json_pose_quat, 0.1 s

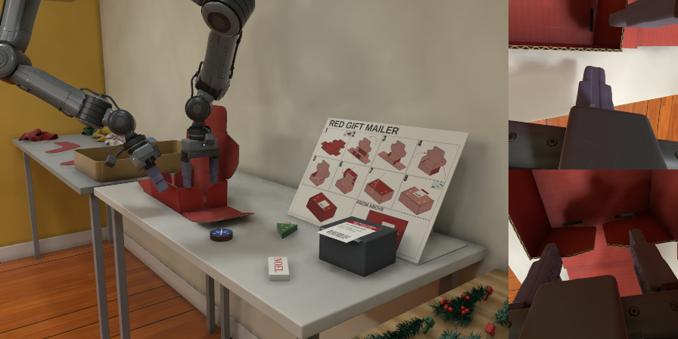R 338 -116 89, -1 0 -100, 100 -1 -1, 75. L 234 -83 80, 36 -38 -85, -18 -93 33, 0. Base. Camera -269 -1239 392, 57 80 -21, 82 -58 0
{"right": {"position": [0.338, -0.116, 0.089], "rotation": [0.003, -0.710, -0.705, 0.001], "gripper": 0.075}, "left": {"position": [0.234, -0.083, 0.080], "rotation": [0.185, 0.961, -0.055, 0.200], "gripper": 0.000}, "base": [0.000, 0.000, 0.000]}

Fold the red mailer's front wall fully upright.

{"right": {"position": [0.332, -0.110, 0.079], "rotation": [0.003, -0.719, -0.695, 0.001], "gripper": 0.076}, "left": {"position": [0.225, -0.043, 0.091], "rotation": [0.153, 0.969, -0.037, 0.191]}}
